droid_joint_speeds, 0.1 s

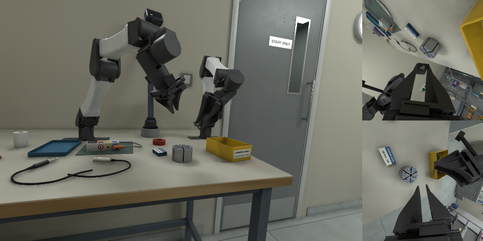R joints 32 41 45 79 55 23, 378 32 1024, -12 59 -79, -21 77 61, 17. L joints 8 -10 128 28 44 -14, 338 143 965, 29 -77 -58, 68 59 -44, 24. Camera 931 -104 1057, -95 28 -12, 28 96 5

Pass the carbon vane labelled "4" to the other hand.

[0.12, 0.02, 0.16, -0.27, -0.07, 0.13, 0.78, 0.01, 0.00, 0.06, -0.13, -0.25, -0.14, 0.72]
